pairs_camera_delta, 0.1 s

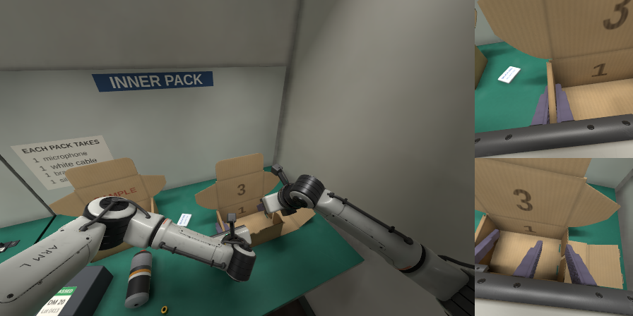R 112 180 600, -19 40 90, 93 -22 29, 50. L -67 266 620, -29 8 95, 93 -19 30, 9. Base. Camera 590, 0 -85 -53

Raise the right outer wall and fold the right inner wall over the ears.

R: position x=+48 y=-9 z=+17 rotation rx=-0.1 ry=+0.7 rz=-0.6 | L: position x=+0 y=+1 z=+2 rotation rx=-0.1 ry=-0.1 rz=+0.0 grip=-9 | base forward=+0 left=+0 turn_left=+0.0
